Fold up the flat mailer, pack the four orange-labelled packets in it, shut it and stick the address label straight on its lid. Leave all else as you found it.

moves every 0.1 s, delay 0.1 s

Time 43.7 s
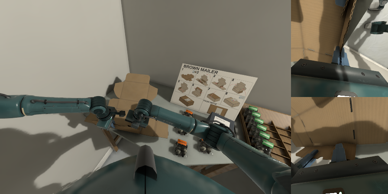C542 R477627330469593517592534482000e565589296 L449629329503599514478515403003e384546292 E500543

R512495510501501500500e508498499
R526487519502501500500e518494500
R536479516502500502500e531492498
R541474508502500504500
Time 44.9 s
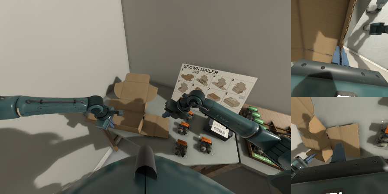C542 R525615339453585524584551483000e607580277 L448628329508599513478514404003e382545289 E500543

R529531499501500506500 L498497501499500494500
R514538499501501505500 L498499500499500496500
R498535500
R486526502500500501500
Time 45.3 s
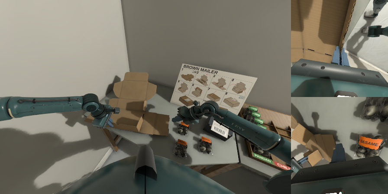C542 R538628339445580525579559484000e614579266 L447626329514598511479514403003e379545286 E500543

R478514505
R474503504 L501501500
R477480500500500499500 L502503500500500502500
R479461494500500497500 L506504499502500505500
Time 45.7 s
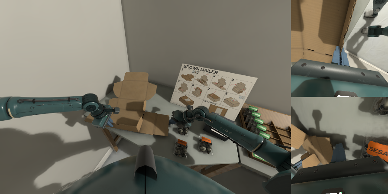C542 R531635341445579525579560484000e608585269 L446627329513598511479514403003e379545286 E500543

R474456498498500490500 L507507499502500507500
R466461504496499484500 L504509500501500507500
R459466509496499480500 L502506501
R456471509496500478500
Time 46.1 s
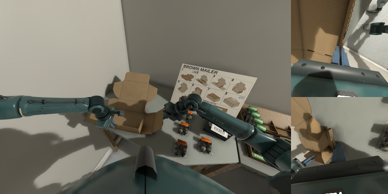C542 R519618340456587523586548483000e601583282 L448629329505599513478514403003e383546291 E500543

R452480509496500478500
R458492507496499482500
R489502502499500496500e483500507
R521511496502500511500e534516476
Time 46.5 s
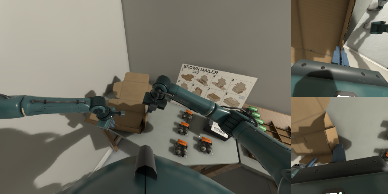C542 R501609344485597517596518481000e575576304 L448629329503599513478514403003e384546292 E500543

R542518493504500521500e564521453
R544517492505500524500
R529510494504500515500
R510503498502500505500
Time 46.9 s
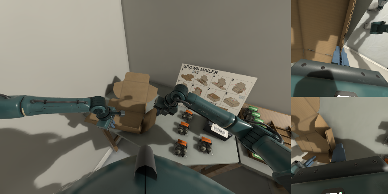C542 R514615341461590522589543482000e596583287 L448629329504599513478514403003e384546291 E500543

hold
hold
hold
hold
